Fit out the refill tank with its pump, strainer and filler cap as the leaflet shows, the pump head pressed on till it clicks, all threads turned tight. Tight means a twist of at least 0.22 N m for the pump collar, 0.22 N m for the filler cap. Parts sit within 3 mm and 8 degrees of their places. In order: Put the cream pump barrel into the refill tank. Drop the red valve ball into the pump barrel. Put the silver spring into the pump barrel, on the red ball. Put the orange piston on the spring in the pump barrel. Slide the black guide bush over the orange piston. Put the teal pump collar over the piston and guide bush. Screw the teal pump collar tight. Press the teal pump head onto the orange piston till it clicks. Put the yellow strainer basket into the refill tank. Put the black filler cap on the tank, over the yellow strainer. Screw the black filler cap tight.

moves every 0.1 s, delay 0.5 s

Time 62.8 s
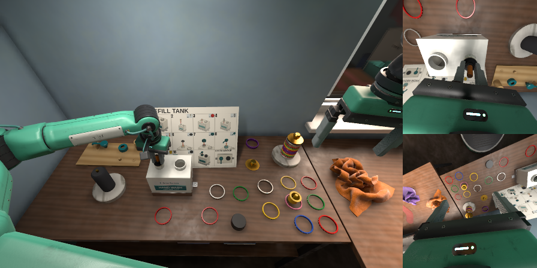C545 R576571310500600500402500519110e652540261 L459642354500600500402500519030e374582317

L500486499
L500472499
L499463499500499500530
L495465503500494500500
L489475508500489500500e495487499
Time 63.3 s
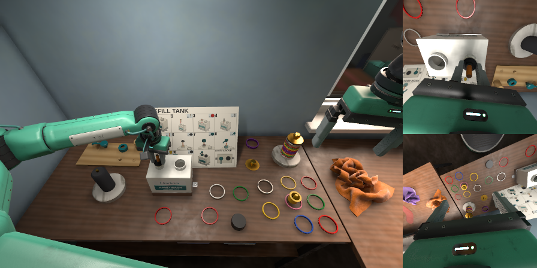C545 R576571310500600500402500519110e652540261 L459641354500600500402500519030e374581317

L478491517500485500500
L469505524500484500500
L464515528500484500500
L462519530500483501500
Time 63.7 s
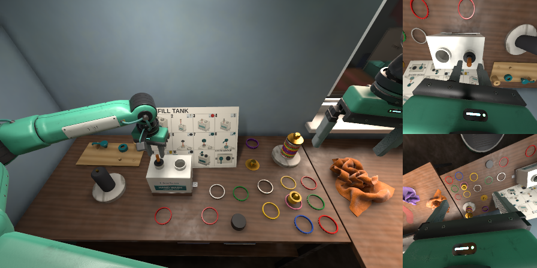C545 R576571310500600500402500519110e652540261 L459628354500600500401500515058e373576317

L462521529501483501500
L463522528501483500500
L463523528501483500500
L463524528501483501500
